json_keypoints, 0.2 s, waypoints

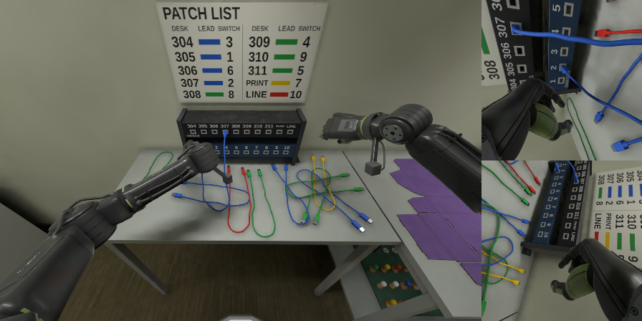R 592 -304 1010, 62 -33 -71, 47 88 0, 15, tips 15 25 125, 15 67 126, 6 43 74, -10 40 66, -22 39 60. L 589 193 903, 17 69 -70, -97 22 -3, 16, tips 15 -25 124, 15 -68 125, 6 -43 74, -10 -40 66, -21 -39 60. Base. Head 0 42. Camera 107 -1 1350, 75 0 -67, 0 -100 0
{"right": {"points": [517.2, -264.2, 1095.5, 583.9, -319.2, 1010.4, 600.1, -288.3, 1010.4], "thumb": [15.2, 25.4, 124.7], "index": [15.3, 67.1, 125.6], "middle": [5.9, 43.4, 74.4], "ring": [-9.9, 40.1, 66.4], "little": [-21.6, 38.8, 59.9]}, "left": {"points": [568.3, 110.6, 987.8, 571.9, 197.0, 902.8, 606.6, 189.1, 903.7], "thumb": [15.0, -25.2, 124.3], "index": [15.3, -68.0, 125.3], "middle": [6.5, -43.4, 74.2], "ring": [-9.8, -40.2, 66.3], "little": [-21.0, -38.8, 59.9]}, "base": [0.0, 0.0, 0.000], "head": [0.000, 0.726]}

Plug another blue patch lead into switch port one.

{"right": {"points": [516.8, -264.0, 1095.8, 583.4, -319.0, 1010.8, 599.7, -288.2, 1010.7], "thumb": [15.3, 25.5, 124.7], "index": [15.5, 67.8, 125.5], "middle": [6.6, 43.0, 74.3], "ring": [-9.9, 40.2, 67.0], "little": [-21.4, 38.8, 59.9]}, "left": {"points": [569.0, 121.6, 957.3, 571.7, 208.2, 872.3, 606.7, 200.6, 873.2], "thumb": [14.6, -24.7, 124.4], "index": [15.1, -68.1, 125.3], "middle": [6.4, -43.6, 74.1], "ring": [-9.8, -40.3, 66.3], "little": [-21.6, -39.7, 59.1]}, "base": [-0.2, 0.1, 0.001]}
